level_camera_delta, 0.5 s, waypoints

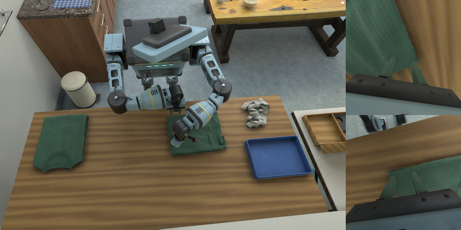R 23 1092 637, 0 100 0, 99 0 11, 43. L 44 1092 422, 0 100 1, -54 1 -84, 41. Base. Camera 1172, 1 87 49, 100 -1 0

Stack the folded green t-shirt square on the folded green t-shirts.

R485508491500500500503 L484509487500558500504 B500500500
